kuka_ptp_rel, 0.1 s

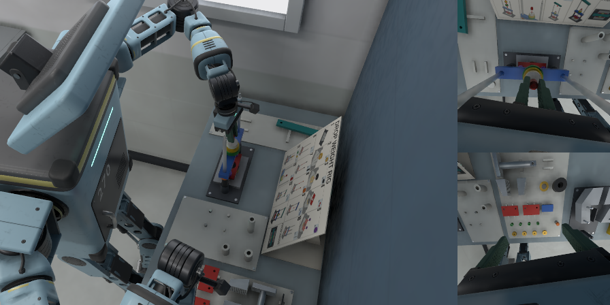R joints 83 62 -76 132 86 -95 68, 320 -260 254, 0 0 -100, 0 -100 0, 110. L joints 100 60 -104 125 78 -74 46, 379 254 212, 15 -5 -99, -34 -94 0, 17. Torso joints 519. Base. Camera 432 -503 1182, -5 58 -81, 100 9 1

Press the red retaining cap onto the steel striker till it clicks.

L: PTP_REL {A1 -0.07, A2 0.00, A3 -0.03, A4 -0.01, A5 -0.07, A6 0.05, A7 0.01}
L: GRIP(0.3)
